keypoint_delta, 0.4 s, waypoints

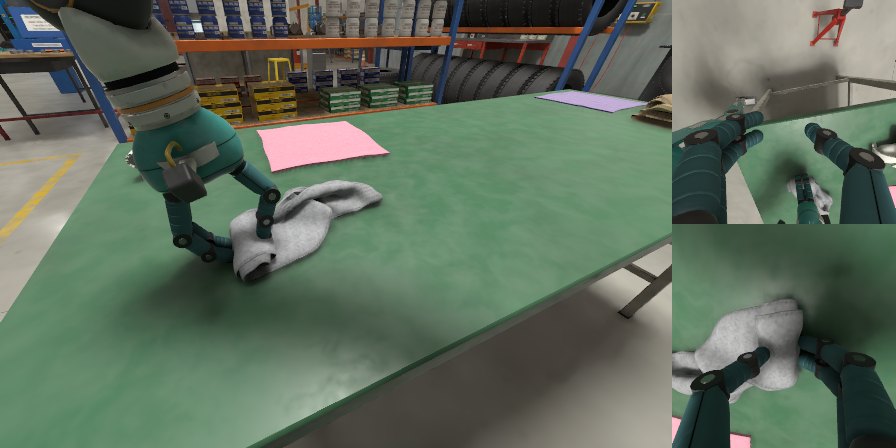R -113 203 241, 19 98 8, -88 21 -42, 30, tips 0 -24 145, 12 23 146, -12 23 146. L -388 44 111, 0 100 0, -17 0 98, 45, tips 0 32 145, 12 -30 146, -12 -31 146. Base. Head -11 37. Camera 1044, 0 60 80, 100 0 0

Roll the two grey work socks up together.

R498502498506495503526497513t500505501i500494501m500494501 L499499500500500504502500495t500501500i500500500m500500500 B500500500 E500500
